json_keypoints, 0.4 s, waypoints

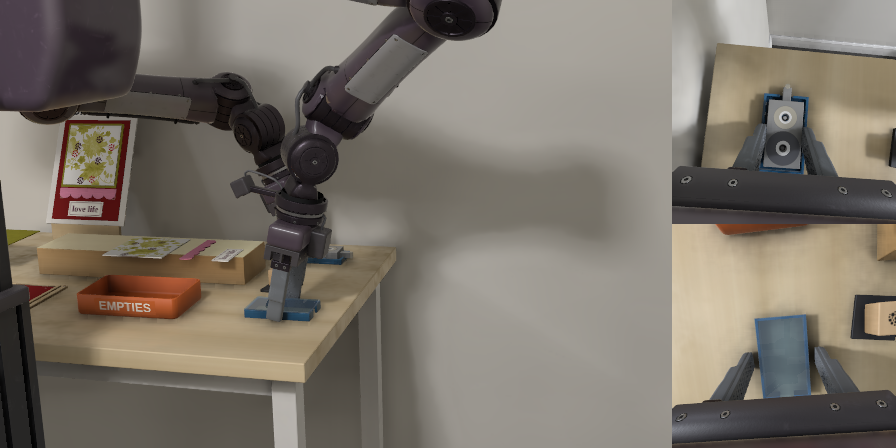R 256 -237 816, -3 21 -98, 99 14 0, 68. L 512 -169 826, 6 -42 -91, -99 -13 0, 40. Base. Camera -825 -788 1223, 89 39 -24, 39 -92 -3
{"right": {"points": [259.8, -262.1, 933.3, 212.5, -243.5, 816.0, 299.7, -231.0, 815.9]}, "left": {"points": [504.8, -118.8, 934.7, 482.1, -172.9, 825.9, 541.0, -165.0, 826.0]}, "base": [0.0, 0.0, 0.000]}

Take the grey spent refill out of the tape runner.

{"right": {"points": [259.7, -261.9, 934.6, 212.3, -243.4, 817.3, 299.5, -230.9, 817.2]}, "left": {"points": [505.2, -119.0, 948.2, 484.2, -172.7, 839.3, 539.6, -165.4, 839.3]}, "base": [0.1, 0.0, 0.000]}
